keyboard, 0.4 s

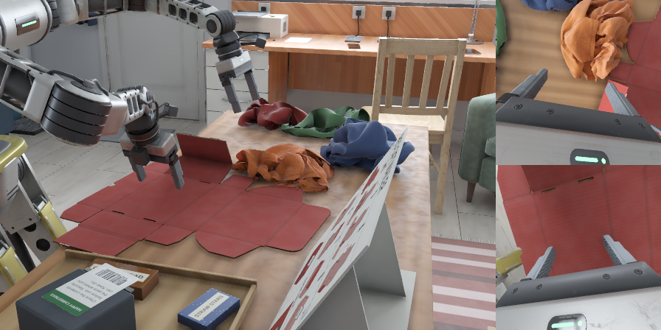R -193 481 1180, 16 93 33, 90 0 -43, 90. L -2 371 1442, 32 94 -9, -39 4 -92, 110. Base. Camera 534, 0 35 93, 100 -1 0

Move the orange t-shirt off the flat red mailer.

L> d47 f20 s42 k3 q6 l3
